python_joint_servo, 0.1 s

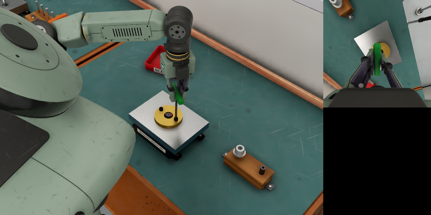R joints -58 114 66 118 57 98 -116, 585 -59 196, 0 0 -100, -75 66 0, 14. Torso joints 575. Base. Camera -151 -450 1006, 60 36 -72, 51 -86 -1
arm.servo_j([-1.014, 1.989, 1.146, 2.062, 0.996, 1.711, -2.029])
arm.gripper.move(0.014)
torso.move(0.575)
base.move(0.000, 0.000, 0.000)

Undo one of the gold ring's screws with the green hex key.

arm.servo_j([-1.021, 2.016, 1.157, 2.055, 0.977, 1.696, -2.496])
arm.gripper.move(0.000)
